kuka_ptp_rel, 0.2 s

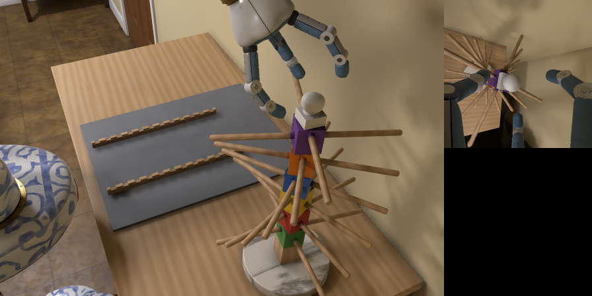R joints -5 14 -31 81 -7 50 86, 584 -254 456, 46 -43 -78, -35 -89 29, 95, tips 0 -55 146, 48 28 147, -48 27 147. Torso joints 573. Base. Camera 284 -680 807, 28 67 -68, 92 -38 0

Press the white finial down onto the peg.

PTP_REL {A1 2.08, A2 -0.12, A3 -0.45, A4 -0.36, A5 2.97, A6 -0.32, A7 0.66}
